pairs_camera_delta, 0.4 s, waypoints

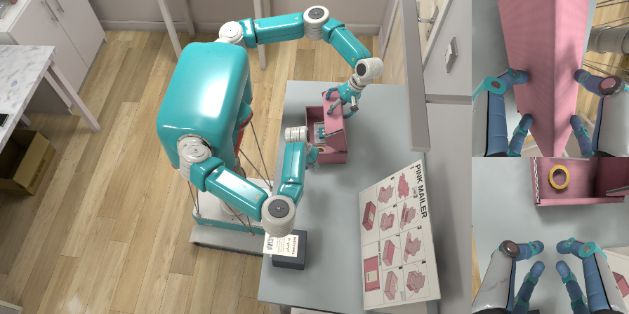R 272 21 1410, 36 39 85, 62 58 -53, 27, tips 0 -21 123, 20 0 123, 0 20 123, -20 0 123. L 379 -187 1442, -28 48 83, -72 46 -51, 77, tips 0 47 123, 44 0 123, 0 -44 123, -48 0 123. Base. Camera 2160, -12 -52 -85

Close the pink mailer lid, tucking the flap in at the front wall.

R: position x=+10 y=+12 z=-14 rotation rx=+17.7 ry=+1.4 rz=+0.4 thumb thumb_x=+0 thumb_y=+0 thumb_z=+0 index index_x=+0 index_y=+0 index_z=+0 middle middle_x=+0 middle_y=+0 middle_z=+0 ring ring_x=+0 ring_y=+0 ring_z=+0 | L: position x=-26 y=+9 z=+18 rotation rx=-0.7 ry=+13.3 rz=-8.0 grip=-16 thumb thumb_x=+0 thumb_y=-3 thumb_z=+0 index index_x=-3 index_y=+2 index_z=+0 middle middle_x=+0 middle_y=+3 middle_z=+0 ring ring_x=+4 ring_y=+2 ring_z=+0 | base forward=+0 left=+0 turn_left=+0.0
